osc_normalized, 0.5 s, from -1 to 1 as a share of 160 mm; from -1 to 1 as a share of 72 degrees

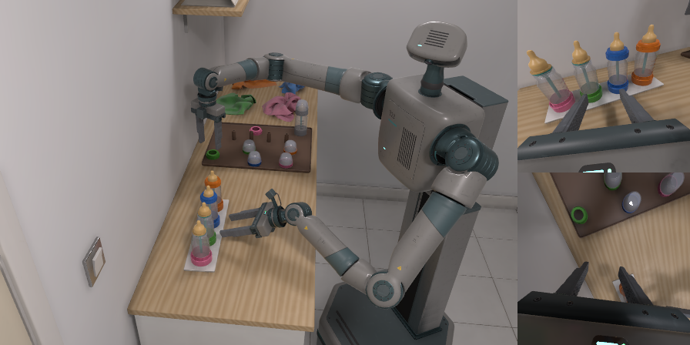R 630 -474 176, 0 0 -100, -55 83 0, 72. L 670 -120 59, 71 -56 -42, -61 -79 0, 76. Base. Camera 1009 1047 1111, -29 -77 -57, -94 35 1

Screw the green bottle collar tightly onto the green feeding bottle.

[-0.171, -0.577, -0.188, -0.001, 0.002, 0.667, -0.13, 0.068, 0.179, 0.002, 0.000, 0.000, 0.000, -0.18, 0.000, 0.000, 0.000]
